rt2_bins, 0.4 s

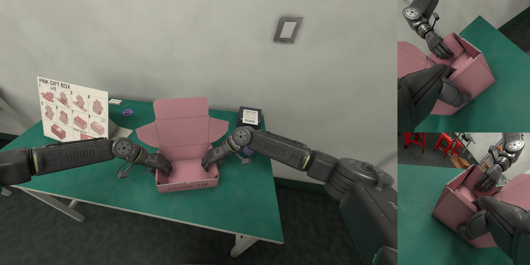R 481 -58 37, 0 3 -100, -13 99 3, 22, tips 13 29 103, 18 63 105, 3 63 104, -11 63 102, -23 60 92. L 454 155 37, 1 -2 -100, -13 99 -2, 22, tips 13 -29 103, 19 -63 105, 4 -64 104, -11 -63 101, -23 -61 92. Base. Camera 132 1 604, 70 0 -71, 0 -100 0

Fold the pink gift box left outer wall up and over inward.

0 128 128 124 111 126 129 231 129 132 125 128 129 129 128 130 129 128 128 128 128 127 128 128 128 125 145 130 128 231 129 125 124 128 126 129 128 125 128 128 129 128 127 127 128 128 128 128
